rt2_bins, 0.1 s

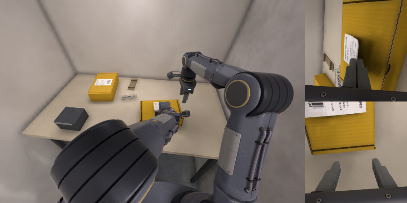R 556 -171 142, 2 0 -100, 100 5 2, 56. L 479 -52 117, 77 4 -64, -64 -4 -77, 0. Base. Head 0 46. Camera 53 -1 629, 69 0 -72, 0 -100 0

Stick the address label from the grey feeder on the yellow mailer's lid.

0 128 128 128 128 128 128 125 127 128 122 128 128 128 255 128 128 128 128 128
